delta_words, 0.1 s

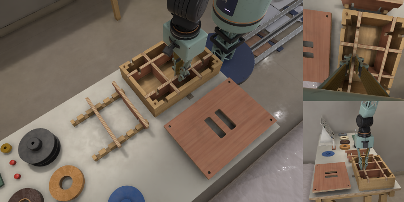R 80 758 503, 1 100 0, -59 1 81, 11. Camera 1659, -4 89 45, 100 4 0

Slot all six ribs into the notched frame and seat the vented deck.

R down 2 tipaway 0 open 14
